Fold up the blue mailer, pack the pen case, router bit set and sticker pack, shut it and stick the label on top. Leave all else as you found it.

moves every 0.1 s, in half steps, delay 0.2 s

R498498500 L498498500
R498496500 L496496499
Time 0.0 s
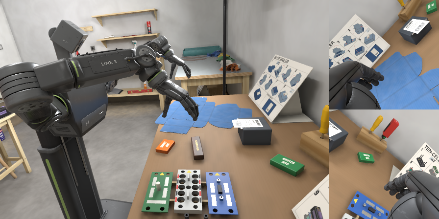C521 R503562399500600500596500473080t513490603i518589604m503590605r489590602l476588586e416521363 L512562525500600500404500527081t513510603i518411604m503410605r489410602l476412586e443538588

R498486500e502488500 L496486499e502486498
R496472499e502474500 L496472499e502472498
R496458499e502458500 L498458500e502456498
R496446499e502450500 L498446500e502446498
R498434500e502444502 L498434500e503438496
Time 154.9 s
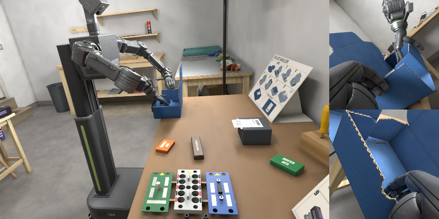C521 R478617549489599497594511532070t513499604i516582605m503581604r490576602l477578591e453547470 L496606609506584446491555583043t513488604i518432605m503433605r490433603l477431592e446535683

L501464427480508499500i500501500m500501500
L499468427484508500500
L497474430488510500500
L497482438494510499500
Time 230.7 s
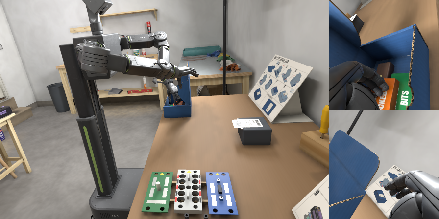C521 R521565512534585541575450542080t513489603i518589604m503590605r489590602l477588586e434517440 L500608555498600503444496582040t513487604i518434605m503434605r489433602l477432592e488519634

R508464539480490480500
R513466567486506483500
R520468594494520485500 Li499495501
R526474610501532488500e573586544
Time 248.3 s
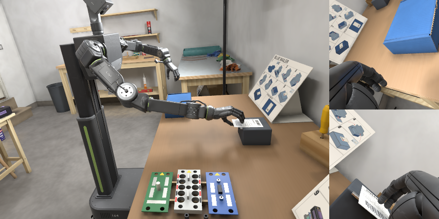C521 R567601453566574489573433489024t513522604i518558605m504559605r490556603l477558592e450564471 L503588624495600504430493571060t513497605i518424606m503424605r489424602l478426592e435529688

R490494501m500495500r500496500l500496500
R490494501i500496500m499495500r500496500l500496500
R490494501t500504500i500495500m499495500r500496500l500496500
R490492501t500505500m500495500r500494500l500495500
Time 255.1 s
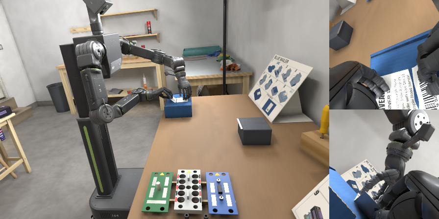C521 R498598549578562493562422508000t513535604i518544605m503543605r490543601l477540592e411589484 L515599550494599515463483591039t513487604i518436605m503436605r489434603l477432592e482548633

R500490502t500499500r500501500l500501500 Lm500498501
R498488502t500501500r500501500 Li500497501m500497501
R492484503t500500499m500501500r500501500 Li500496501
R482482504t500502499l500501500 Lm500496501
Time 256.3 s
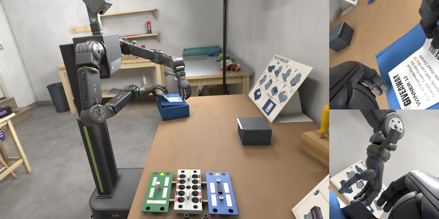C521 R489589539578562494562422508019t516523603i518555605m503555605r490555602l477555592e405586475 L515598550494599514463484592042t513487604i518434605m503431606r489434603l477432592e482548633

R543486379502498502500t495475498i500518500m500517500r500516501l500517499e502412405 L463508508m500502499
R551484382507494507500t495476498i500515500m500515500r500515501l500514497 L469514509i499504501
R560482385512488515500t496483498i500509500r500513499 L482514504i499507500
R566480386514484519500t497492499 L492506501i500507500
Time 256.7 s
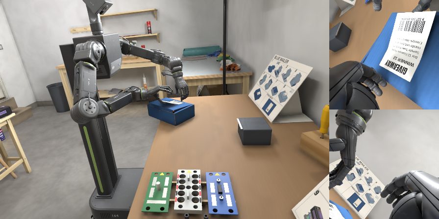C521 R495587517578563495563423508064t513497602i518575605m503574605r490571603l476576591e404572456 L510599551494599515463483591045t513487604i517426606m503434605r489434603l477432592e481549635

R553482412514486517500t497500500 L494498501i501505499
R531488448t499507502 L492490501
Rt502511503 L478488504i500501500
Rt502510503 L459492509i500501500
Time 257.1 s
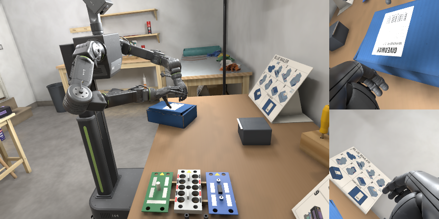C521 R506584499571570507570429508080t510486601i518581605m503580605r490581602l476581589e406554443 L509600551493598516463482591041t513487604i518433605m503434605r489434603l477432592e480550636

Rt502507502 L455500509
L464508506
L482510502
hold
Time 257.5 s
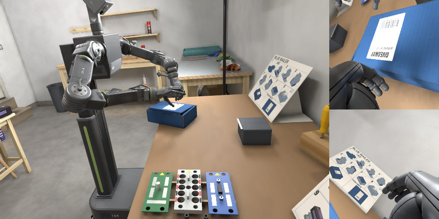C521 R506584498570571508570429507071t512497604i518581605m503580605r490581602l476581589e406552442 L503599551494598516463483591041t513487604i518434605m503434605r489434603l477432592e479550638

L496500502
L492492503
L478490504
L458492507
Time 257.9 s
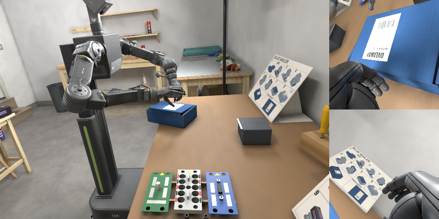C521 R507584498570571508570429507070t512498605i518581605m503580605r490581602l476581589e406552442 L502600551493598516463482591041t513487604i518435605m503434605r489434603l477432592e479551638

L454500507
L466508506
L482510504
hold
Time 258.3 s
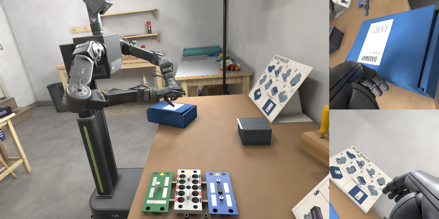C521 R506584498571570508570429507070t512498605i518581605m503580605r490581602l476581589e406552442 L496600552494598516463483591041t513487604i518435605m503434605r489434603l477432592e478551640

L496486502e506488501
L498460502
L500444520
L504442550
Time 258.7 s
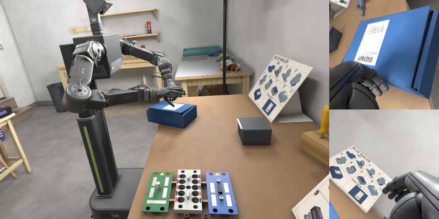C521 R506584498570571508570429507070t512498605i518581605m503580605r490581602l476581589e406552442 L495600552493598516463482591041t513487604i518435605m503434605r489434603l477432592e477552641

L507448584
L509454604t500501500i500499500m500499500r500499500l500499500
L511464616498496500500t500506500i500493500m500494500r500494500l500493500
L513478619498488498500t500510500i500490500m500491500r500490500l500491499
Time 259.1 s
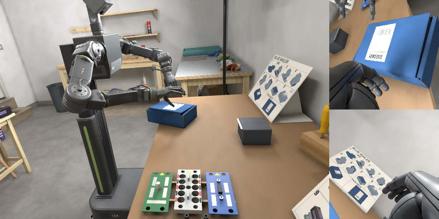C521 R506584498571570508570429507070t512498605i518581605m503580605r490581602l476581589e406552442 L496590561494599516463483591041t513487604i518435605m503434605r489433603l477432592e477546648

L514490623498480498500
L514498623496476496500l500497499
L512504623496474496500
L514504623496474496500
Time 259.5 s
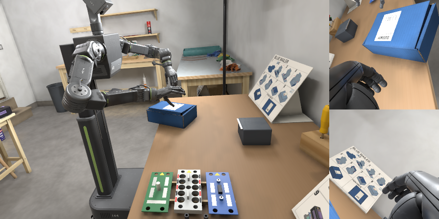C521 R506584498571571508570429508070t512498605i518581605m503580605r490581602l476581589e406552442 L498586582494599514456485588058t513496604i518425605m503425605r489424603l477425592e467541665

L514506623496474496500
L514504623496474496500
L512504623494474497500
L513504621494474497500
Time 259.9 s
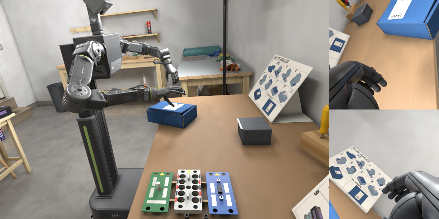C521 R506584498571570508570429508070t512498605i518581605m503580605r490581602l476581589e406552442 L500587603494599509442489581060t513497604i518425605m503425605r489424603l477422591e452535680

L511502595496480496500
L504502556
hold
hold
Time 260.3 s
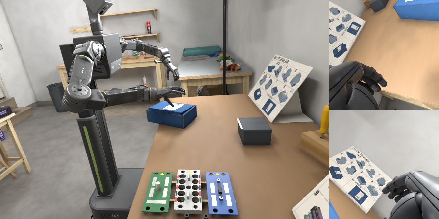C521 R506584498571570508570429508070t512498605i518581605m503580605r490581602l476581589e406552442 L503588623495600505431493572060t513497604i518425605m503425605r489424603l477422591e438527688

hold
hold
L498498500
R496496498500500502500t500503500i500497500m500497500r500496500l500497501 L491500493498500498500t500496500i500504500m500503500r500502500l500503501
R496484496498500504500t500509500i500491500m500491500r500490500l501492502 L468508461491504493500t500490500i500510500m500509500r500508500l500509501
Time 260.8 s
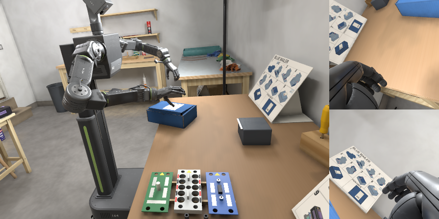C521 R506584498570571507570429507070t512498605i518581605m503580605r490581602l476581589e406552442 L503588624495600505431493572060t513497604i518425605m503425605r489424603l477422591e436526688

R497472492499500508500t500512500i500488500m500488500r500487500l501490502 L440516428482508486500t500487500i500513500m500512500r500511500l500512501
R495476489498498516500t500511500i500489500m500489500r500489500l500492501 L421520404476510483500t500488500i500511500m500511500r500511500l500511500
R494486483498498522500t500503500i500499500m500499500r500495500 L414522397474512481500t500491499i500504500m501502500l500505500
R494496481497498525500t500508500i500496500m500498500r500497500l500497500 L412522395474512481500t500501500i500501500m500501500r500502500l500500499
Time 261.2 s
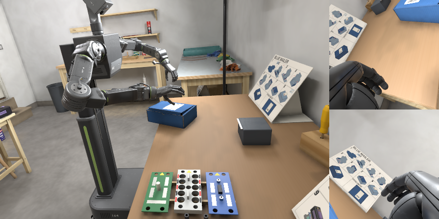C521 R506582498569572507572431508054t512506605i518573605m503573605r490572602l477573591e407550441 L499590618499600501432499573043t513489605i518434605m503433605r489431603l477431592e435526689

R496498480497498525500t500503500m500498500 L412524395472512481500t499500500i500501500r500503500l500501500
R494500481497498527500i500497500m500498500l500499500 L412522397472512481500t501488497i500508498m500505499e508556485
R494500481497498527500t501507499i500495499m500495499 L414522397472512481500t500498500i500501500m500502500
R494500481497500527500t500499500i500499500m500499500 L414522397472512479500t500493499i500503500m500502500
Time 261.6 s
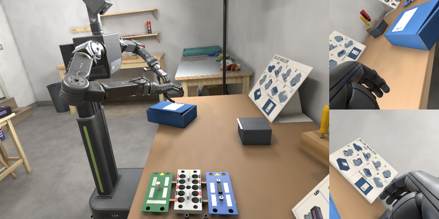C521 R505581495558581507581442510041t512514605i518567605m503568605r490566602l477568592e408543438 L484594600510598485438518576034t513484604i518438605m503437605r489437603l477436592e434531688

R494500481497500527500i500501500 L414522397472512479500t499506501i500497501m500500501
R494500483497498527500 L414522397474512479500
R494500481495498527500i500501500 L420524398476512481500t500505501
R494502481495498527500 L441528400480508484500
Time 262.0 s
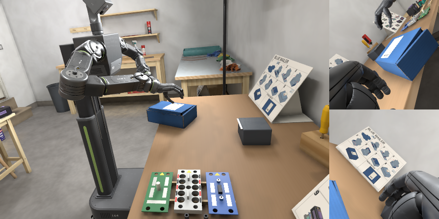C521 R504581491544590505589456511038t513515605i518565605m503565605r490566602l477568592e409537436 L470598581520593468447538576024t513477604i518442605m503439605r489439603l477437592e434546684

R496502480497498527500 L463534403487506489500i500499500e490598429
R496502482497498527500 L486538407
R496500482497500527500 L498540410
R496500482497500525500 L506540411
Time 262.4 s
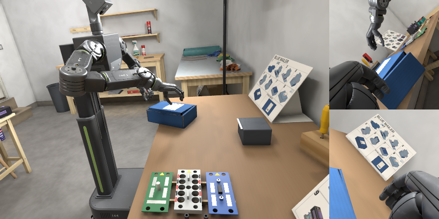C521 R503582488529596503595471513040t512513605i518566605m503566605r490566602l477568592e411534436 L459602562527585456455552573030t513482604i518440605m503439605r489439603l477437592e429566673

R494500483497498525500 L509536417
R494502483497498525500 L512526430
R494502483497498527500 L518514446
R494502483497498527500 L526506459
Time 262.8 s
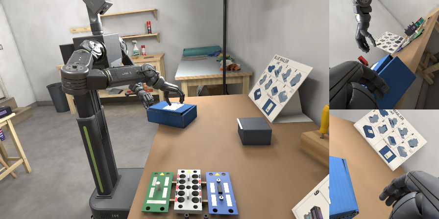C521 R502583484514599502598486514040t512513605i518566605m503566605r490566602l477568592e413533436 L460610546527585455456553573030t513482604i518439605m503439605r489439603l477437592e432579658

R496500482495498527500 L532502464
R494500485495498527500 L539500468e540502465
R494502485497498525500 L543500469
R497500490498500516500 L545500469r500499499
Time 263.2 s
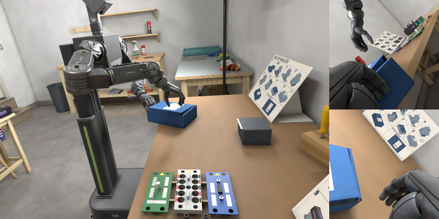C521 R501583480498600500599502515040t512513605i518566605m503566605r490566602l477568592e416533436 L464612537527585455456553573030t513482604i518439605m503439605r489440603l477437592e436583649

R498500496 L545500471
L545498471
L545498471r500498500
L545498471
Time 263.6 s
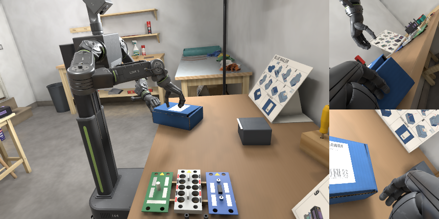C521 R500584478486599498598514516040t512513605i518566605m503566605r490566602l477568592e419534437 L472612531527585455456553573030t513482604i518439605m503439605r490440602l477437592e443583643

L541498473r500498501
hold
Lr500498501
hold
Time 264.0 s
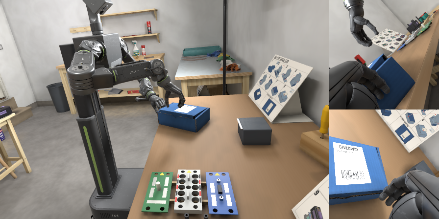C521 R500584478486599498598514516040t512513605i518566605m503566605r490566602l477568592e418534437 L480612526527585455456553573030t513482604i518439605m503439605r490439602l477437592e449582638

hold
hold
Lr499500500
Lr500501500
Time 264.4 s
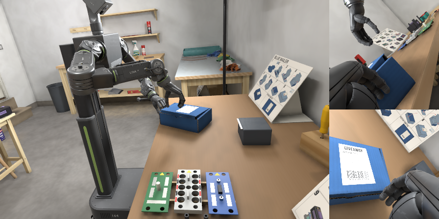C521 R500584478486599498598514516040t512513605i518566605m503566605r490566602l477568592e418534437 L482612525527585455456553573030t513482604i518439605m503439605r489438603l477437592e450582637

R499502508500502500500 L494496505
R506512534500508502500 L480490516
R511524561498514504500 L463480528
R515532581498518504500 L452460541e489490544
R515534583498520504500e562548535 L451438550t500503500i500497500m500497500r500497500l500496500e496482551
R513538563500524502500e550538531 L452418556t500509500i500491500m500491500r500491500l500491500e504472554
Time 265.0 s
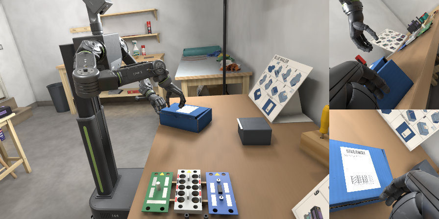C521 R501587484484599499598516511040t512513605i518566605m503566605r490566602l477568592e422537439 L478610528527585455456553573030t513482604i518439605m503439605r490439603l477437592e448582639

R508542539500526502500e537526524 L461412563500500502500t500514500i500486500m500486500r500488500l501489500e508464557
R504538518500520500500e520514514 L489432580507498507500t500512500m500488500r500489500l501492499e518448570
R501532506500512500500e511506507 L519460601513494511500e521428584
R498526502e504504504 L541480614520492514500l500497499
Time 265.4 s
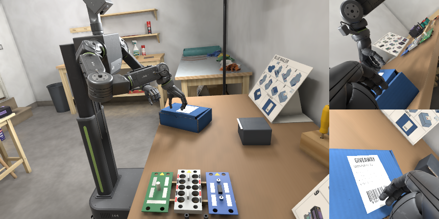C521 R504594494482598501598518496040t512513605i518566605m503566605r490566602l477568592e431544444 L470596538527585455456552573051t513492605i518428605m503429606r490429603l477427592e448578648

R498526502 L549486619522490516500
R498526502 L552486621522490516500
R498524500 L552486621520490516500
R496516500 L552486621520492516500
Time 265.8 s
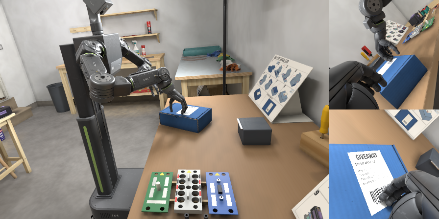C521 R504599495483598502598517493040t512513605i518565605m503566605r490566602l477568592e432545445 L477593558522592466448540576060t512497605i518425605m503424605r490425603l477423591e451564664

L551488619520492516500
Ri500502501 L553488619522490516500
L553488617522490516500
L551486617522490516500
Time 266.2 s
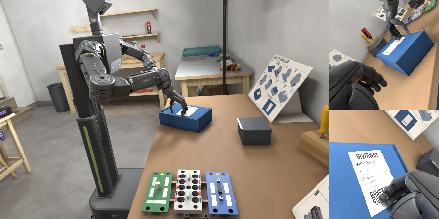C521 R504600495484599502598516493039t512513605i517564605m503565605r490566602l477568592e432546445 L485591579514597478441526577060t512497605i518425605m503424605r490425603l477423591e448546678

Ri500503501 L551486617522490516500
L549486617520490516500
Ri501504502 L549486617520490516500
L551488617520492516500
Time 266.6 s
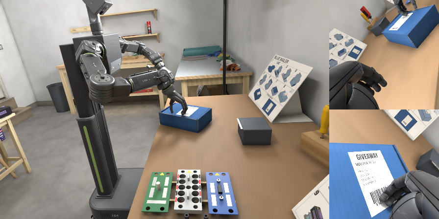C521 R504600495485599502599516493039t512513605i517564605m503565605r490566602l477568592e432546445 L494589601506599492435510575060t512497605i518425605m503424605r490425603l477422591e442532685

Ri501505501 L546488608520492514500
L530492571513494511500
L514494533
Ri502506501 L503498508
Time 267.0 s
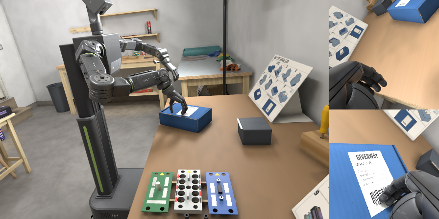C521 R504599495485599502599515493039t512513605i517564606m503566605r490566602l477568592e431546445 L502587621497600503431496572060t512497605i518425605m503424605r490425603l477422591e437526688

L500500500502500500500
L500500498
R496512500i501507501
R498502502
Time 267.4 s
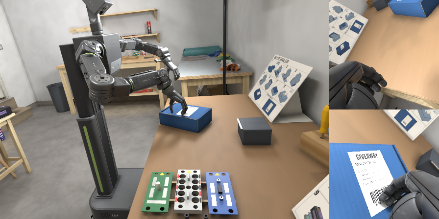C521 R504599495485599502599515493039t512513605i518564605m503566605r490566602l477568592e431546445 L503587624495600504430493572060t512497605i518425605m503424605r490425603l477422591e437525688

R503494506
R512492515
R521496524i501506500
R519504522
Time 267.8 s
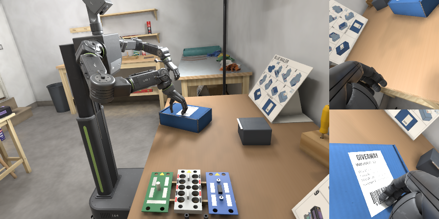C521 R504599495483599502598517493041t512513605i518567606m503566605r490566602l477568592e432546445 L503587623495600505430493572060t512497605i518425605m503424605r490425603l477422591e437526688

R510512515i500499499
Ri500498499
R498510502
R498502502i501499500
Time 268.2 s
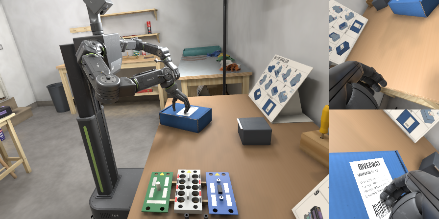C521 R508599499483599501598517493041t512513605i517568605m503566605r490566602l477568592e436548448 L503587623495600505430493572060t512497605i518425605m503424605r490425603l477422591e437525688

R501494508i501498501
R510492521e525492511
R519494530e538490518
R519504528e534494518
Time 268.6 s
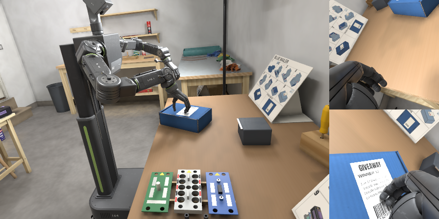C521 R508599499483599502598517493041t512513605i518566605m503566605r490566602l477568592e436548448 L503587623495600505430493572060t512497605i518425605m503424605r490425603l477422591e437525688

R510512517i499500500
R503510508
R498508502
R498500502
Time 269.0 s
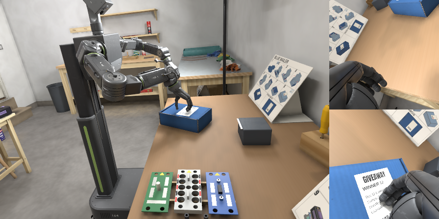C521 R511599504483599501598517493039t512513605i517563605m503566605r490566602l477568592e442547451 L503587624495600505430493572060t512497605i518425605m503424605r490425603l477422591e437525688

R503494506i501504500e512490503
R512492521e527484511
R519494530i501503500e538480518
R517504528i501500500e534486518
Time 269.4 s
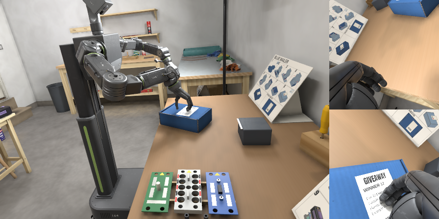C521 R512599505483598501598517493040t512513605i517565605m503566605r490566602l477568592e442547451 L503587623495600505430493572060t512497605i518425605m503424605r490425603l477422591e437525688

R510512517i500499500e522492514
hold
hold
R498500502
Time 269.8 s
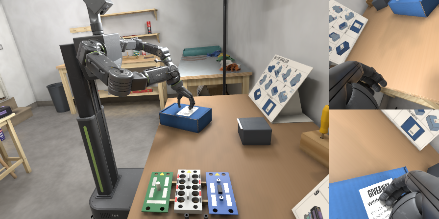C521 R515599509483599501598517493039t512513605i517564605m503565605r490566602l477568592e448544454 L503587624495600505430493572060t512497605i518425605m503424605r490425603l477422591e437525688

R501494506i501502501
R510492519
R517494528e528494521
R517504526e528492521
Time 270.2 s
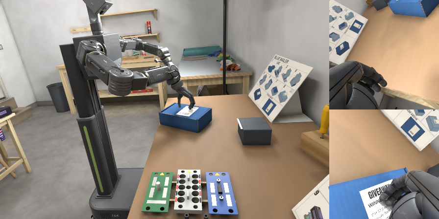C521 R516599510483598501598517493040t512513605i518566605m503566605r490566602l477568592e448544454 L503587623495600505430493572060t512497605i518425605m503424605r490425603l477422591e437525688

R510510515e522490514
R503512506
R498508500
R498500502
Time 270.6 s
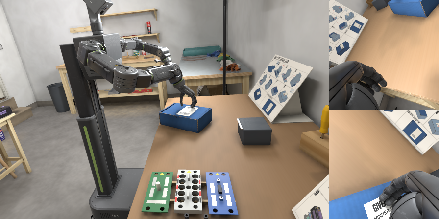C521 R519599514483599501598517493039t512513605i517564605m503566605r490566602l477568592e453543457 L503587624495600505430493572060t512497605i518425605m503424605r490425603l477422591e437525688

R498490502
R498468504i500503500e508478499
R498446496i500502500e509454491
R493432471i499500500e497432474
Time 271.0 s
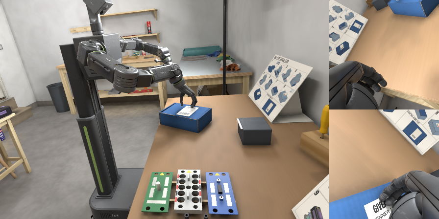C521 R519598514483599501598517493040t512513605i518565606m503566605r490566602l477568592e453542458 L504587623495600505430493572060t512497605i518425605m503424605r490425603l477422591e437525688

R484432445500498500500t500497500i500503500m500503500r499504500l500503500e475434458
R471438423500494498500t500491500i500508500m500509500r499509500l500508500
R458450412501486494500t500491500i500509500m500509500r500510500l500508499
R442462410501476490500t500493500i500506500
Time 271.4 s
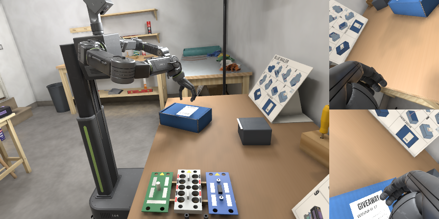C521 R518587509483599501598517494043t512512605i517568605m503567605r490568602l477570592e452533454 L503587624495600505430493572060t512497605i518425605m503424605r490425603l477422591e437525688

R428470411501468488500l500502499
R420476414500464486500
R416478417502462486500
R416478417502462484500
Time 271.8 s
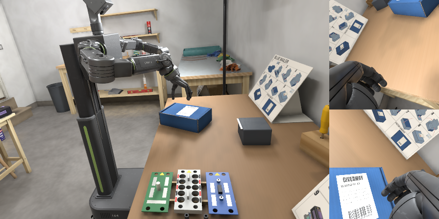C521 R508580493489599500599511508059t512503605i517575605m503575605r490576602l477574592e436527442 L503587623495600505430493572060t512497605i518425605m503424605r490425603l477422591e437525688

R423480422502464486500
R448486447501476490500
R475494473502488496500
hold
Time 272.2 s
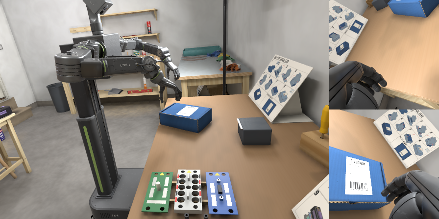C521 R495577479499600499595501530060t512503605i517575605m503575605r490576602l477575592e412522434 L503587623495600505430493572060t512497605i518425605m503424605r490425603l477422591e437525688

R500500500
hold
hold
hold
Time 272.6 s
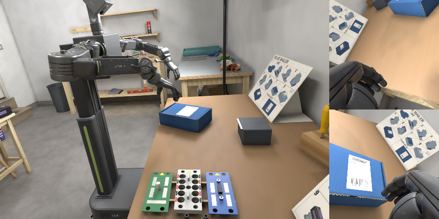C521 R493577477500600500594500533060t512503605i517575605m503575605r490576602l477575592e406521434 L504587623495600505430493572060t512497605i518425605m503424605r490425603l477422591e437525688

hold
hold
hold
hold
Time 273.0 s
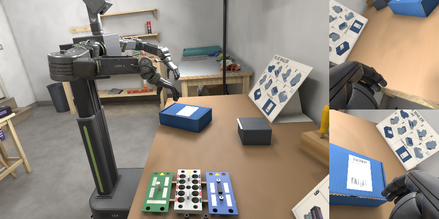C521 R493576477500600500595500533060t512503605i517575605m503575605r490576602l477575592e406521434 L503587623495600505430493572060t512497605i518425605m503424605r490425603l477422591e437525688

hold
hold
hold
hold
